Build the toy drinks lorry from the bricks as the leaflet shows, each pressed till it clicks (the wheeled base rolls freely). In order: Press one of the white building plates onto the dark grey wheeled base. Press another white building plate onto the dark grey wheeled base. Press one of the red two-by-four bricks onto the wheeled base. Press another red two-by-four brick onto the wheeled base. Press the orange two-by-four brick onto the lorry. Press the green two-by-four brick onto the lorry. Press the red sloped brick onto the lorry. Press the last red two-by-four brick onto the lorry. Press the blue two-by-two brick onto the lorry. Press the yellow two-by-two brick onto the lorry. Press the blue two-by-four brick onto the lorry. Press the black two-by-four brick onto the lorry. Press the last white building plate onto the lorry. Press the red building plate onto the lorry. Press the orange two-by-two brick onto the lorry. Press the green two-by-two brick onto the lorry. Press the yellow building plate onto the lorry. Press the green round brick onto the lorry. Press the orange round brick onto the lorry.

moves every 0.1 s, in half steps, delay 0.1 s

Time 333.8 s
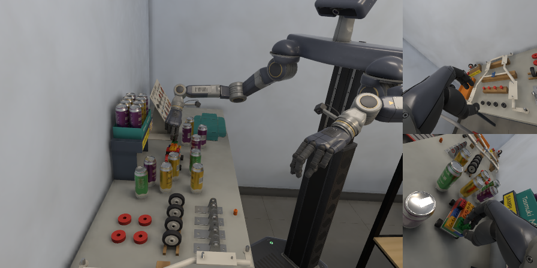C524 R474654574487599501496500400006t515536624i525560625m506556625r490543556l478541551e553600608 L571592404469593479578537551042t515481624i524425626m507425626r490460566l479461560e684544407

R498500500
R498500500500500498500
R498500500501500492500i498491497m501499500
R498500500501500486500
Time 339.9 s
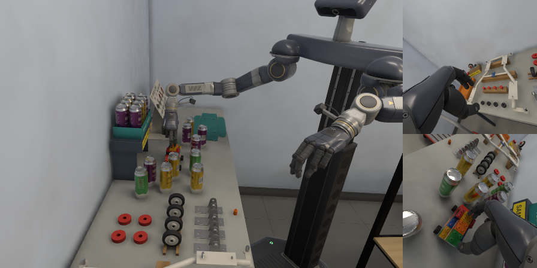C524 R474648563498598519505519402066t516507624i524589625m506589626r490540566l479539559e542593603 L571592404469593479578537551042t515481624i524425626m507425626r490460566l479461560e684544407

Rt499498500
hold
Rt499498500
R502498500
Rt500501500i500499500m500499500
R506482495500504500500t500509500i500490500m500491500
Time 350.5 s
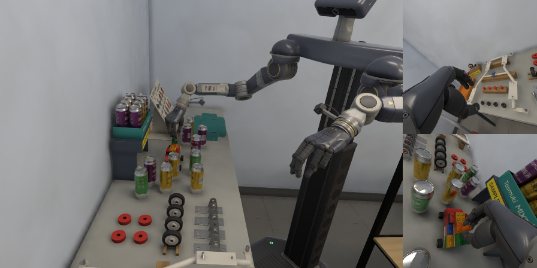C524 R477647565501600500446500416008t515533624i524557625m506556625r490543556l478542551e561599614 L571592404469593479578537551042t515481624i524425626m507425626r490460566l479461560e684544407

hold
hold
R502498498
hold
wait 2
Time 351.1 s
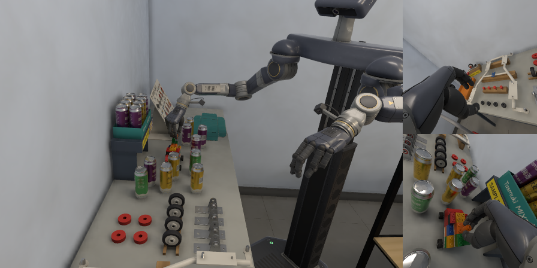C524 R477647565501600500446500416008t515533624i524557625m506556625r490543556l478542551e561599614 L571592404469593479578537551042t515481624i524425626m507425626r490460566l479461560e684544407

R508526497501500516500
R512548497501500530500
R512534497500500522500
hold
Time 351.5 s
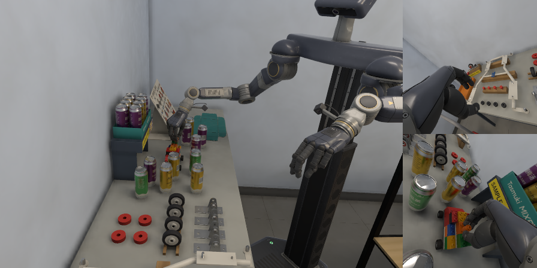C524 R478653564488599500446494416008t515533624i524557625m506556625r490543556l478542551e569606612 L571592404469593479578537551042t515481624i524425626m507425626r490460566l479461560e684544407

hold
hold
R498502502
R498504502
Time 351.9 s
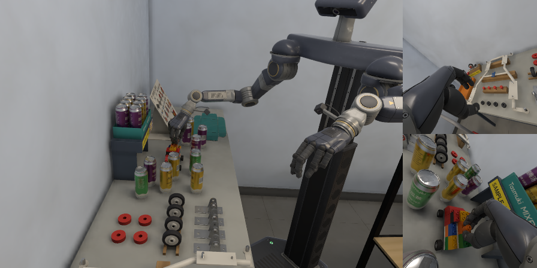C524 R478654564487599501446493416008t515533624i524557625m506556625r490543556l478542551e569606612 L571592404469593479578537551042t515481624i524425626m507425626r490460566l479461560e684544407

R500502502
R502502502
R500502500
R498502500
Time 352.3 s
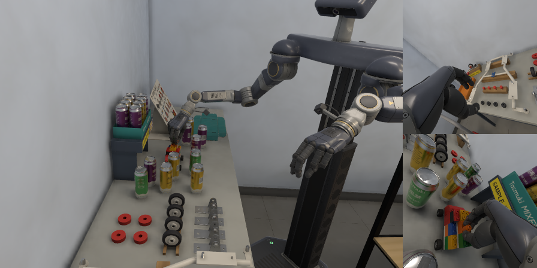C524 R478654564487599501446493416008t515533624i524556625m506555625r490543556l478542551e569606612 L571592404469593479578537551042t515481624i524425626m507425626r490460566l479461560e684544407

R496502500
R494502503
R496502502499500492500
R498502502501500486500
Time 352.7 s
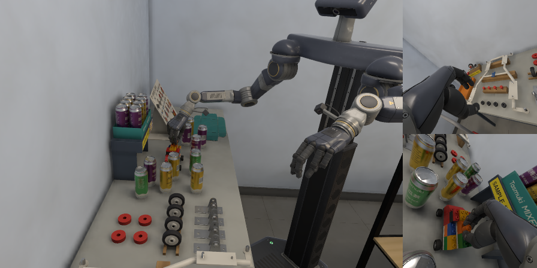C524 R477655564487599501446494416008t516533624i524556625m506555625r490543556l478542551e567605612 L571592404469593479578537551042t515481624i524425626m507425626r490460566l479461560e684544407

R496502502500500482500
R496504502498500482500
R500504502499500490500
R502504502
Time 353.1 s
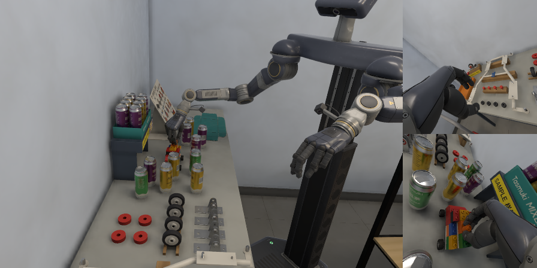C524 R477655564500600500446500416008t516533624i524556625m506555625r490543556l478542551e561602611 L571592404469593479578537551042t515481624i524425626m507425626r490460566l479461560e684544407

hold
hold
hold
hold
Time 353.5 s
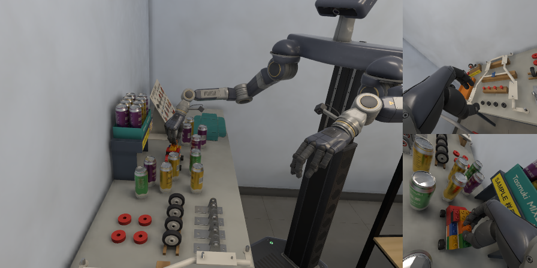C524 R477655564500600500446500416008t516533624i524556625m506555625r490543556l478542551e561602611 L572592404469593479578537551042t515481624i524425626m507425626r490460566l479461560e684544407

R502500500
R502496500
R502492502
R502488502
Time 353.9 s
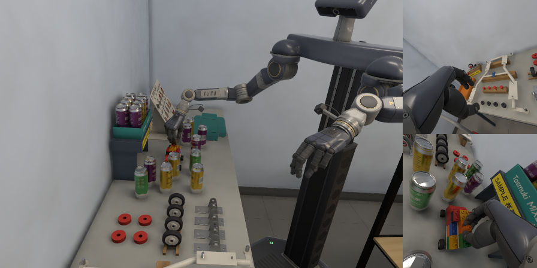C524 R477655564500600500446500416008t516533624i524557625m506555625r490543556l478542551e561602612 L571592404469593479578537551042t515481624i524425626m507425626r490460566l479461560e684544407

hold
hold
hold
hold
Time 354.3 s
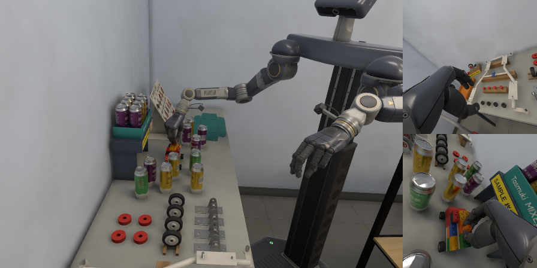C524 R477653564500600500446500416008t516533624i524557625m506555625r490543556l478542551e561602612 L571592404469593479578537551042t515481624i524425626m507425626r490460566l479461560e684544407

hold
hold
hold
hold
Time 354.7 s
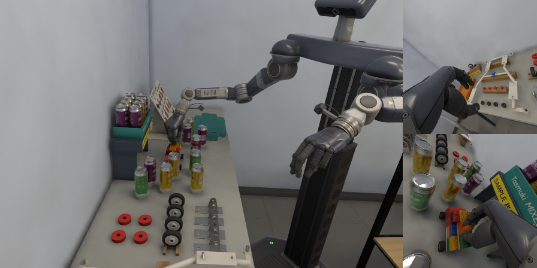C524 R477654564500600500446500416008t516533624i524557625m506555625r490543556l478542551e561602612 L571592404469593479578537551042t515481624i524425626m507425626r490460566l479461560e684544407

R502496500
hold
hold
hold
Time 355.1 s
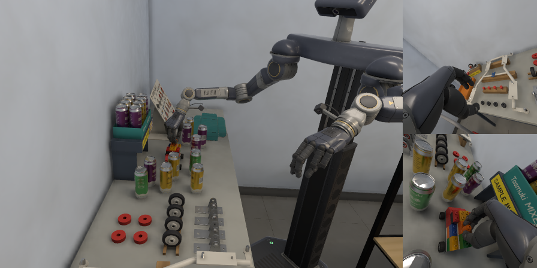C524 R477653564500600500446500416008t516533624i524557625m506555625r490543556l478542551e561602612 L571592404469593479578537551042t515481624i524425626m507425626r490460566l479461560e684544407

R508498501499500514500e527508508
R512498503501500528500
R510496501500500522500
hold
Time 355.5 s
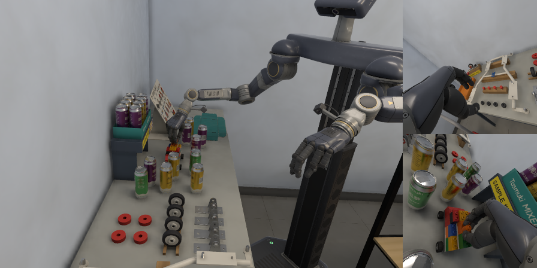C524 R477653565488599500446494416008t516533624i524557625m506555625r490543556l478542551e569605613 L571592404469593479578537551042t515481624i524425626m507425626r490460566l479461560e684544407

hold
hold
hold
hold
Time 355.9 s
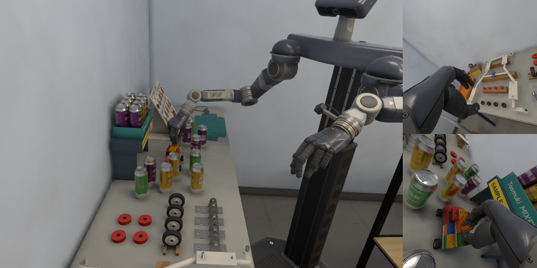C524 R477653564487599500447493416008t516533624i524557625m506555625r490543556l478542551e568605613 L571592404469593479578537551042t515481624i524425626m507425626r490460566l479461560e684544407

R506498497
R508500495
hold
hold
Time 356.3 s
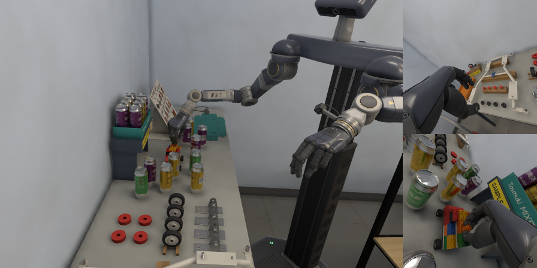C524 R478653564487599500447493416008t516533624i524557625m506555625r490543556l478542551e569606612 L571592404469593479578537551042t515481624i524425626m507425626r490460566l479461560e684544407

hold
R502500500
R502502498
R502504498
R502504500
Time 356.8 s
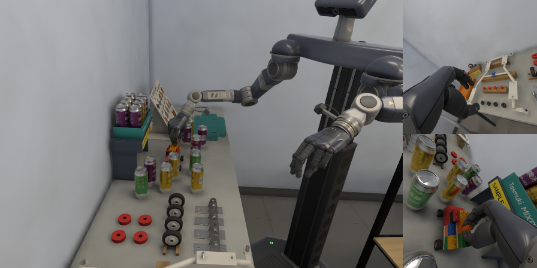C524 R478654563487599500447493416008t516533624i524557625m506555625r490543556l478542551e569606612 L571592404469593479578537551042t515481624i524425626m507425626r490460566l479461560e684544407

R500502502
R498500500
R496500500
R496500500
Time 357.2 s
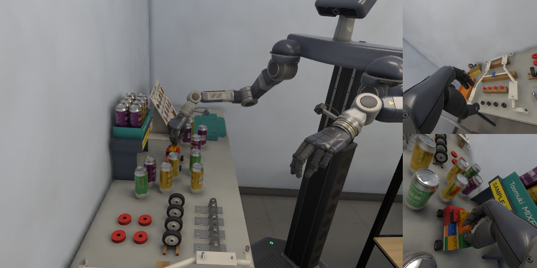C524 R477654563487599500447493416008t515533624i524557625m506555625r490543556l478542551e568606612 L571592404469593479578537551042t515481624i524425626m507425626r490460566l479461560e684544407

R496500502499500494500
R498500502501500486500
R498502502500500482500
R498502500498500482500
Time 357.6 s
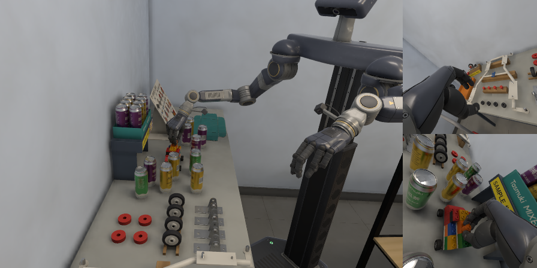C524 R477655563494600500446497416007t515533623i524557626m506554624r490543556l478542551e563603612 L571592404469593479578537551042t515481624i524425626m507425626r490460566l479461560e684544407

R500504502t502508498i499494498m500499500
R502504502500500496500
hold
hold
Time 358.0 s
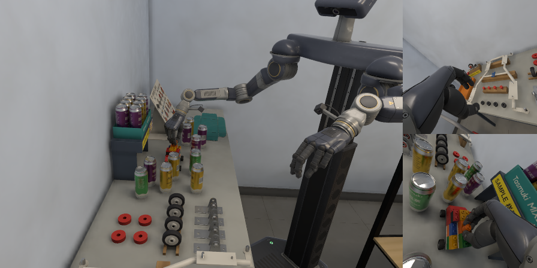C524 R477655563501600499446500416007t516533624i524557626m506554625r490543556l478542551e561602611 L571592404469593479578537551042t515481624i524425626m507425626r490460566l479461560e684544407

hold
Rt501504499i499497499
R504502500t499500500i499500500m500500501
Rt500498500i500502500m500502500
R504498500t500497500i500503500m500503500
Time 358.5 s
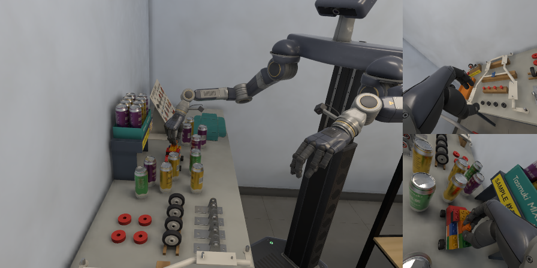C524 R477655563501600500446500416009t515532624i524558626m506555625r490543556l478542551e561602611 L571592404469593479578537551042t515481624i524425626m507425626r490460566l479461560e684544407

R504480500t500496500i500504500m500505500
R502462500t500494500i500509500m500511500r500499502l500499501
R502470500t500497500i500507500r500500504l500499503
Rr500499503l500499503
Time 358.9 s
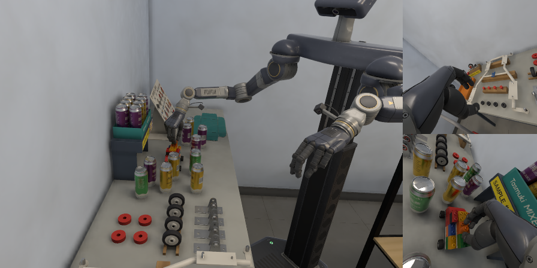C524 R477650563501600500446500416021t515527624i524564626m506563625r490542557l478541552e560601613 L571592404469593479578537551042t515481624i524425626m507425626r490460566l479461560e684544407

R502498502t500500501i500501500r500498506l501498506
Rr500498505l500500503
Rr500500504l500500503
Rr500500502l500500502
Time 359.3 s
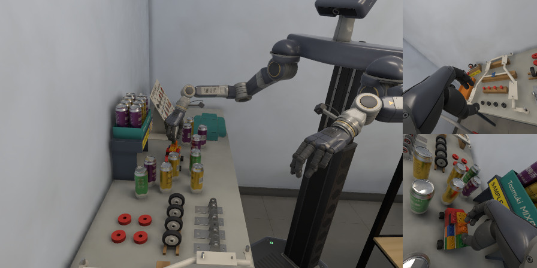C524 R477650563501600500446500416025t515527625i524567626m506567625r490540563l478540557e560601613 L571592404469593479578537551042t515481624i524425626m507425626r490460566l479461560e684544407

R502490498504500498500t500493500i500507500m500507501r500500502l501499503
R499476492511500493500e471470507
R492476483519498488500e446454499
R485490469529496483500m500502500
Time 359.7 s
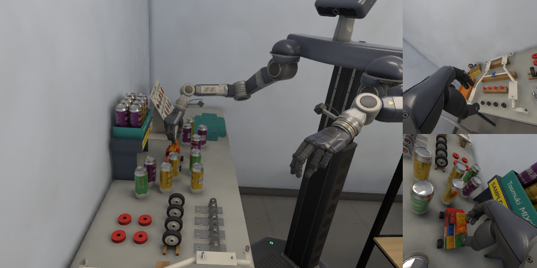C524 R476647562504600506446507416036t515521625i524573626m506573626r490541566l479539559e554595613 L571592404469593479578537551042t515481624i524425626m507425626r490460566l479461560e684544407

R483508467531496483500
R490524479523498488500
R497524492513500493500
R502512500
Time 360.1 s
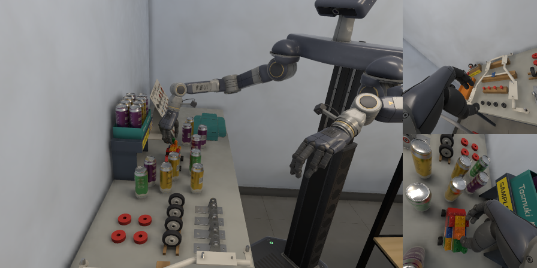C524 R474649557515596524450529418039t515520625i524574626m506574626r490541566l479539560e543590607 L571592404469593479578537551042t515481624i524425626m507425626r490460566l479461560e684544407

hold
hold
hold
R502502498
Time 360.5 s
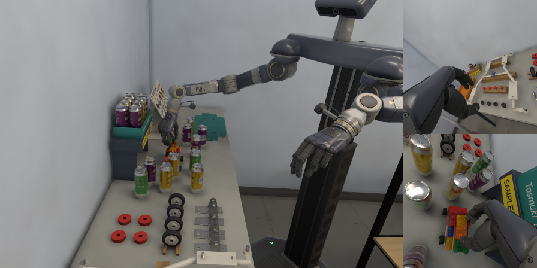C524 R474650558516595525450530418039t515520625i524574626m506574626r490541566l479539560e543590606 L572592404469593479578537551042t515481624i524425626m507425626r490460566l479461560e684544407

R500506498
R500508500500500502500
R502508502
R504510504
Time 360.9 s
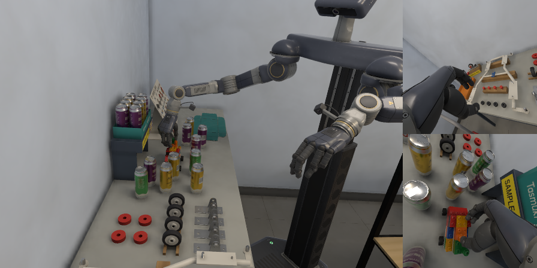C524 R473652557515596525450530419039t515520625i524574626m506574626r490541566l479539560e543591606 L571592404469593479578537551042t515481624i524425626m507425626r490460566l479461560e684544407

R504510504
R504512504
R504514504500500498500
R507518505t501502500
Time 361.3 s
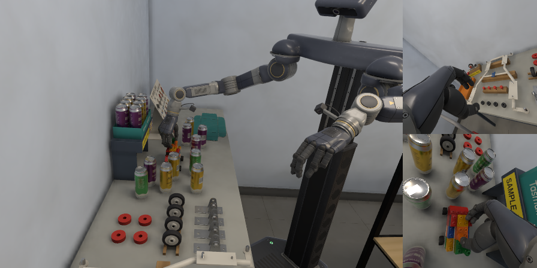C524 R474653558515596526450530419040t514518624i524573625m506574626r490541566l479539560e543591606 L572592404469593479578537551042t515481624i524425626m507425626r490460566l479461560e684544407

R509522505502500498500i500501500
R511524507t503503500i500503500
R511528507
R500500500498500500500t505505500i501506501
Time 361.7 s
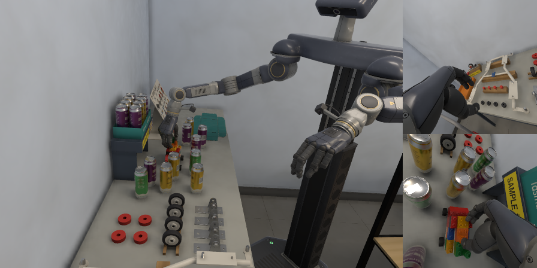C524 R474653558515595527450530419040t511517624i523570624m506574626r490541566l479539560e543591606 L572592404469593479578537551042t515481624i524425626m507425626r490460566l479461560e684545407

Rt506506500
Rt506504500
Ri500501501
hold
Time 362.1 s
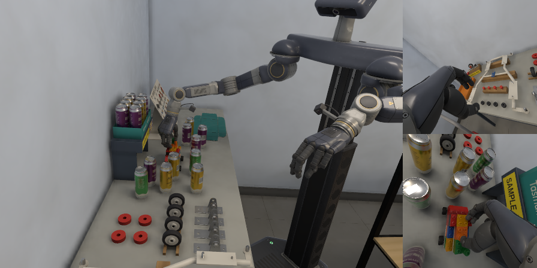C524 R473653558515595526450530419038t516521624i524574625m506574626r490541566l479539560e543591606 L571592404469593479578537551042t515481624i524425626m507425626r490460566l479461560e684544407

hold
R504478500
R504454500t502501500
R502460502t499499500i500499499
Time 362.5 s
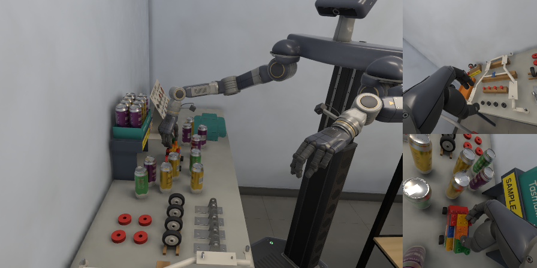C524 R474650558515595526450530419037t518522624i524575626m506574626r490541566l479539560e543590607 L571592404469593479578537551042t515481624i524425626m507425626r490460566l479461560e684544407

Rt497498500
R504496500
hold
R502496500t499495500i500504500m500504499
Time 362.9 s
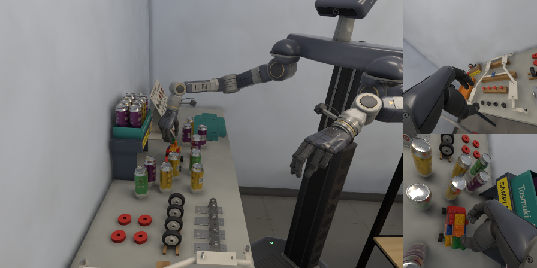C524 R474646558515595526450530419038t515521624i524574625m506574626r490541566l479539560e543589607 L571592404469593479578537551042t515481624i524425626m507425626r490460566l479461560e684544407

R500472500t500487500i500512500m500513499
R506444501t500479500i500520500m500520500e493472511
R530428501t500477500i500525500m500525500e506470526
R558424503t500480499m500521500e523478536
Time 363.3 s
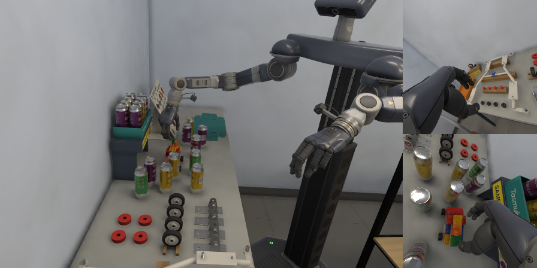C524 R476636558515595526450530419076t515502625i524594626m506593626r490541566l479539560e543585610 L571592404469593479578537551042t515481624i524425626m507425626r490460566l479461560e684544407

R583436504t500486499e540490540
R595454505i500505499m500506500e550498542
R587472502
R566482502
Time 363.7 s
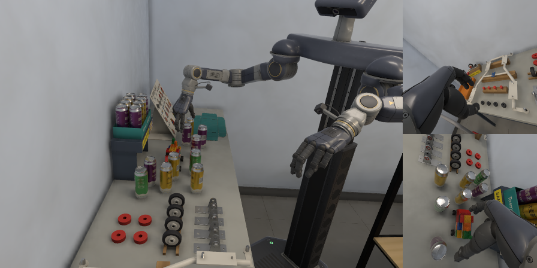C524 R494625558514596526450529419096t515488623i524605624m507606625r490541566l479539560e553584619 L572592404469593479578537551042t515481624i524425626m507425626r490460566l479461560e684544407

R534492501
R510498499
R502500500
hold
